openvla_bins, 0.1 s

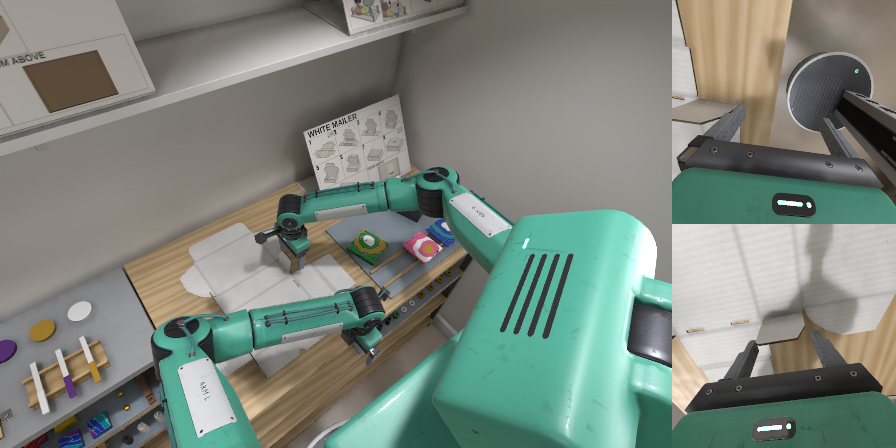R -134 98 1118, -8 63 78, -63 -64 45, 79. L 49 313 968, -8 63 77, 63 63 -45, 110. Base. Camera 1799, 8 -63 -77

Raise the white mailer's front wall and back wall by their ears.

129 132 125 128 128 128 184 125 125 130 128 128 128 255 128 128 128
